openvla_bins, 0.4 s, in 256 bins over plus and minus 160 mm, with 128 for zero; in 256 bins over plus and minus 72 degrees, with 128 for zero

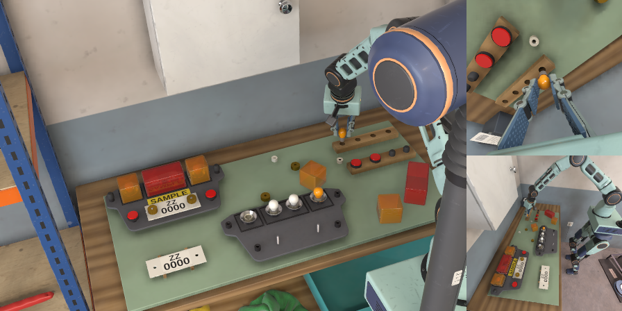R 316 -75 1754, 16 49 86, -97 -8 22, 23. Base. Camera 1187, -8 -76 -64

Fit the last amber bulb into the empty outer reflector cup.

91 122 77 129 132 131 26 128 128 128
